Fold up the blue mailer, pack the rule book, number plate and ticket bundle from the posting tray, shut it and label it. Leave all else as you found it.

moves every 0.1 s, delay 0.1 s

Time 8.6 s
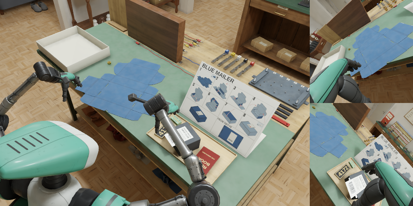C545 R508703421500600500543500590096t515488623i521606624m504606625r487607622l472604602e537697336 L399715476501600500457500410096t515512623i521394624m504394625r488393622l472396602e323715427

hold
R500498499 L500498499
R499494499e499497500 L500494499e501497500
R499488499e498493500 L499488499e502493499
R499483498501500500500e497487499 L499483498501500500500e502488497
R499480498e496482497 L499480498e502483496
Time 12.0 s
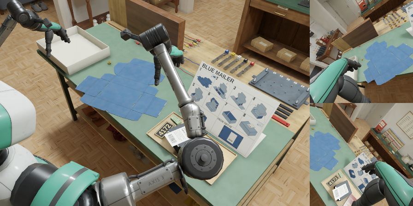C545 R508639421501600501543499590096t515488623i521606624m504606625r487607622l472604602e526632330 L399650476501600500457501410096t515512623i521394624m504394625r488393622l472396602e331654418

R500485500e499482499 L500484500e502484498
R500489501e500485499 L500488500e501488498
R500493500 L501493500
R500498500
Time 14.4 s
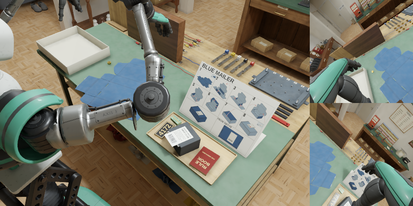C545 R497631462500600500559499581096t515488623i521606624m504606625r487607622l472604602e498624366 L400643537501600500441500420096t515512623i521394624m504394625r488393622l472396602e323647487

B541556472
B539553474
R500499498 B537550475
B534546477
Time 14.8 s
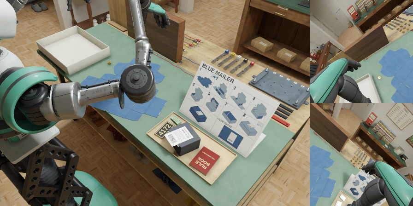C545 R495631480500600500565500576096t515488623i521606624m504606625r487607622l472604602e488624385 L404643562501600500434500424096t515512623i521394624m504394625r488393622l472396602e324647519

B530541480
B526536483
B522530485
B517523488
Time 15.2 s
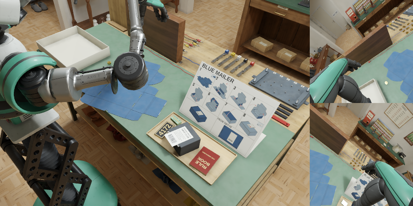C545 R494631493500600500570500572096t515488623i521606624m504606625r487607622l472604602e482623399 L409643580501600499430500428096t515512623i521394624m504394625r488393622l472396602e326647543

B511516492
B506509496
hold
hold
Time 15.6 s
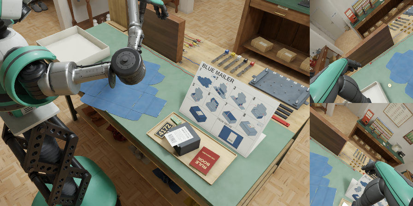C545 R494631498500600500571500570096t515488623i521606624m504606625r487607622l472604602e479623405 L410643586501600499429500430096t515512623i521394624m504394625r488393622l472396602e327647553

hold
hold
hold
hold
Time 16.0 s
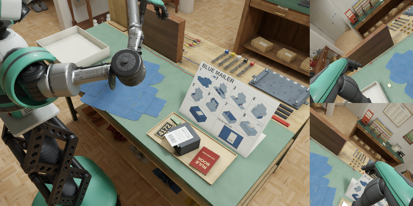C545 R494631497500600500571499570096t515488623i521606624m504606625r487607622l472604602e479623405 L410643585501600500429500430096t515512623i521394624m504394625r488393622l472396602e327647553

hold
hold
hold
hold
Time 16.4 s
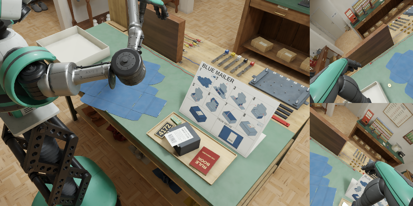C545 R494631497500600500571500570096t515488623i521606624m504606625r487607622l472604602e479623405 L410643585501600500429500430096t515512623i521394624m504394625r488393622l472396602e327647553

R498501502501500501500
R496503504502501503500
R493505507504502506500
R490507509506503509500e500502498
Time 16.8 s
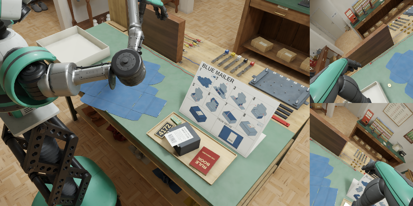C545 R493632498498600502572500570096t515488623i521606624m504606625r487607622l472604602e480624405 L410643585501600500429500430096t515512623i521394624m504394625r488393622l472396602e327647553

R487509512508504512500e500502498
R484510513509505514500e501506498
R481510516511507518500e501506497
R477511517512508522500e501506496
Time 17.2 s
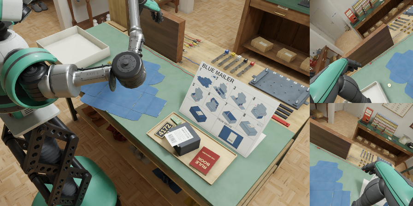C545 R487636504481597514575505566096t515488623i521606624m504606625r487607622l472604602e480626404 L410643585501600500429500430096t515512623i521394624m504394625r488393622l472396602e328647553

R474513518511510525500e501510496
R472510519511511529500e502513498
R471508520511513533500e501512497
R470506519511515537500e501511495
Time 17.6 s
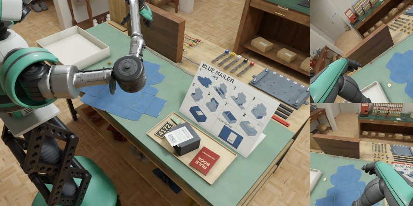C545 R475640512450580534579525557096t515488623i521606624m504606625r487607622l472604602e480629403 L410643585501600500429500430096t515512623i521394624m504394625r488393622l472396602e327647553

R469505517509517541500e501512494
R471503516507518545500e500514495 Le499502500
R475498515505519548500e500513495
R478495514503521552500e499512494
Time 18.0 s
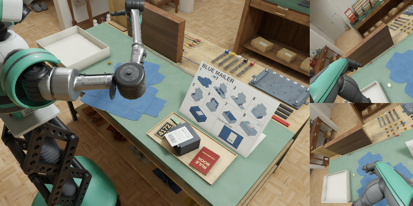C545 R462640521426536557564563544096t515488623i521606624m504606625r487607622l472604602e481634402 L410643585501600500429500430096t515512623i521394624m504394625r488393622l472396602e328648553

R482500512499521556500e499516494
R487496512497521560500e499515494
R494498511495522563500e499515494
R501500510493522567500e499514493
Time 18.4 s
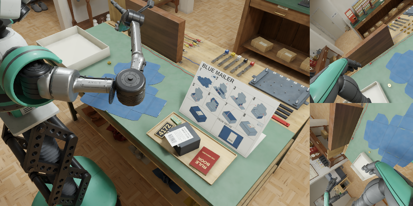C545 R455636527441480578509595531096t515488623i521606624m504606625r487607622l472604602e480639399 L410643585501600500429500430096t515512623i521394624m504394625r488393622l472396602e327646553

R507503509491522570500
R514507508490522574500
R522512507490522578500
R531520506491524580500
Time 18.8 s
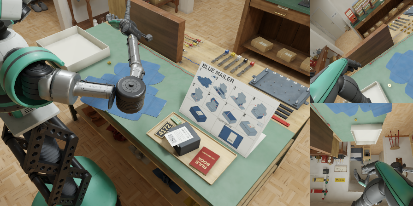C545 R462637532504461592429564530096t515488623i521606624m504606625r487607622l472604602e480645397 L410643585501600500429500430096t515512623i521394624m504394625r488393622l472396602e327647553

R539529504492527579500
R544538500493530575500
R547547495493532568500
R545554490491533560500e496515501
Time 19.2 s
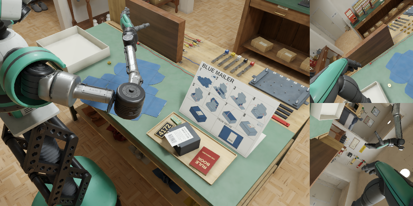C545 R480651532559510580423477559096t515488623i521606624m504606625r487607622l472604602e478651396 L410643585501600500429500430096t515512623i521394624m504394625r488393622l472396602e327647553

R540559484489533553500
R533560479487531546500
R525559476485529539500e498509504
R516554474483525534500e497511505
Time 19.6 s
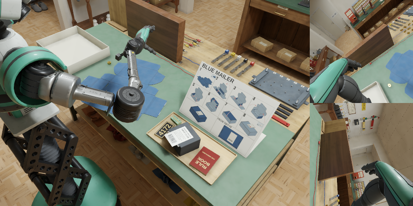C545 R496677524559566546486453587096t515488623i521606624m504606625r487607622l472604602e477656396 L410643585501600500429500430096t515512623i521394624m504394625r488393622l472396602e327646553

R509548474482520529500e497510505
R504540475483515525500e498507505
R499532478483510522500e499504506
R497525480485506519500e499505506
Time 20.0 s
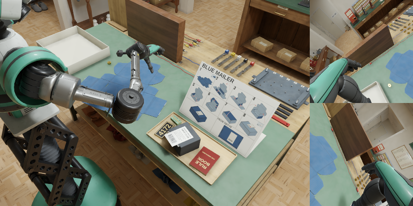C545 R499697513534593513525477594096t515488623i521606624m504606625r487607622l472604602e476659398 L410643585501600500429500430096t515512623i521394624m504394625r488393622l472396602e327646553

R495517484487503517500e498505505
R494513486489501515500e499503505
R494507490491499513500e499501505
R495505492493497511500e499502504
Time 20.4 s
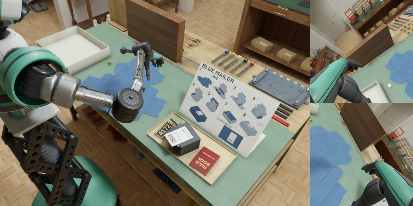C545 R496705506511599495531501595096t515488623i521606624m504606625r487607622l472604602e476661400 L410643585501600500429500430096t515512623i521394624m504394625r488393622l472396602e327646553

R495503494495497509500
R495502495497497507500
R496500496498498506500
R498500497498499504500
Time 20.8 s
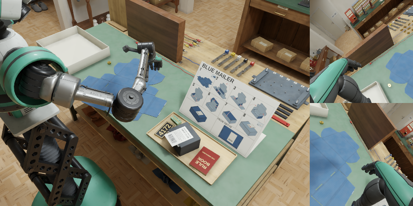C545 R493706503499599490526510596096t515488623i521606624m504606625r487607622l472604602e475662402 L410643585501600500429500430096t515512623i521394624m504394625r488393622l472396602e327646553

hold
hold
R502509501 L498527490499499501500
R505519501 L495554481499497502500
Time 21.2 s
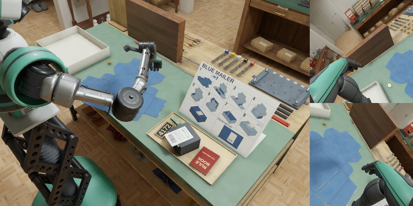C545 R493706503497599488525512596096t515488623i521606624m504606625r487607622l472604602e475662402 L410643585501600500429500430096t515512623i521394624m504394625r488393622l472396602e327646553

R506525501 L493569476498496502500
R506524502 L493567476498496501500
R506524502 L494568476498497502500
R506524501 L494568476498497502500
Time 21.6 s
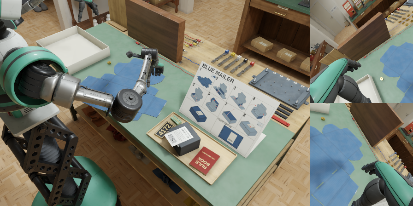C545 R495716503497599488525513596096t515488623i521606624m504606625r487607622l472604602e474664403 L408671576499600498433497426096t515512623i521394624m504394625r488393622l472396602e316656549

R507523501 L494568476498496502500
R506524502 L494568476498496502500
R506524501 L494567476498496502500
R506524501 L494567476498497502500e490515489
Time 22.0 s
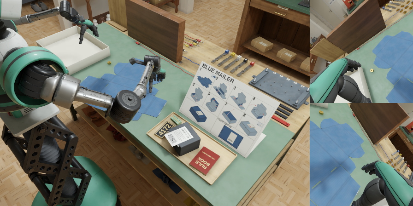C545 R498726504497599488525513596096t515488623i521606624m504606625r487607622l472604602e473668405 L405699566496600495437493423096t515512623i521394624m504394625r488393622l472396602e307664544

R506523502 L494568476498497502500e493516489
R506524502 L494568476498496502500
R506524502 L494568476498496501500
R507522501 L494562478499497501500
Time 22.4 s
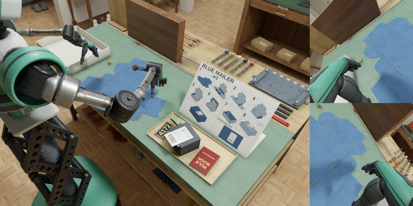C545 R501737505497599488525513596096t515488623i521606624m504606625r487607622l472604602e471671409 L403727556494599491441489420096t515512623i521394624m504394625r488393622l472396602e305671539

R504513501 L496540486499498501500
R501505500 L498515494
hold
hold
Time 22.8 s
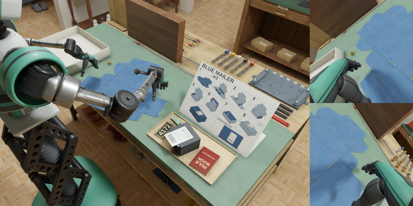C545 R502741505497599488526513596096t515488623i521606624m504606625r487607622l472604602e469673411 L401741550493599490444487418096t515512623i521394624m504394625r488393622l472396602e305677535

hold
hold
L501499501
hold
hold
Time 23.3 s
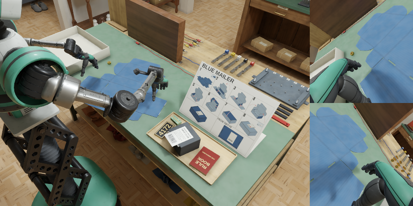C545 R502741505497599488526512596096t515488623i521606624m504606625r487607622l472604602e469673411 L401741551493599490444488418096t515512623i521394624m504394625r488393622l472396602e305677535

L500499500
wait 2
R502516503 L500519501
R503532505 L501537503
R502537504 L500541502
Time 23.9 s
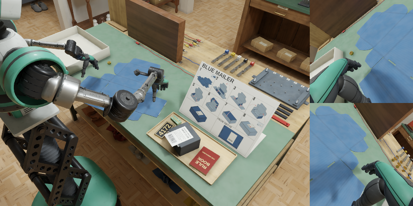C545 R502745506497599488526512596096t515488623i521606624m504606625r487607622l472604602e469673412 L401745551493599490444487418096t515512623i521394624m504394625r488393622l472396602e305678535

R502529502 L500531502
R501516500 L499517500
R500506499 L500505500
hold
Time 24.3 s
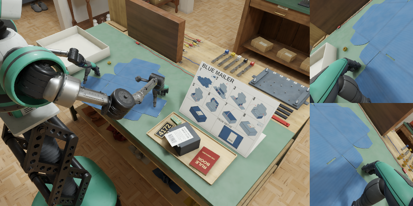C545 R503755507497599489526512596096t515488623i521606624m504606625r487607622l472604602e465677418 L401756552493599490443487418096t515512623i521394624m504394625r488393622l472396602e307682532

hold
hold
hold
hold
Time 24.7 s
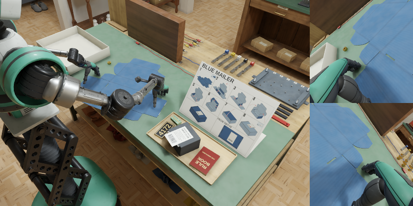C545 R503755507497599489526511596096t515488623i521606624m504606625r487607622l472604602e465677417 L401756552493599490444488418096t515512623i521394624m504394625r488393622l472396602e307682532

L501501500
hold
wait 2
R494502490498502501500m499500501 L500501499500502500500
R489502481498504501500 L500501497499505501500
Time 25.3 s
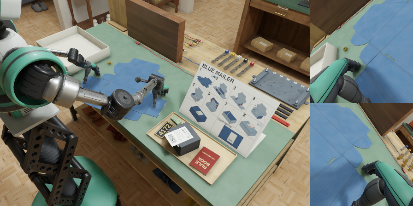C545 R503755507497599489526511596096t515488623i521606624m504606625r487607622l472604602e465677417 L402756552493599490444488418096t515512623i521394624m504394625r488393622l472396602e308683532

R485501475497507501500 L501500499498507502500
R484501474497508502500e505498471 L504499501498508502500
R483501474497509502500m501496501 L505500504498509502500e505494507
R484501474496509502500 L505500505498509502500m501500500
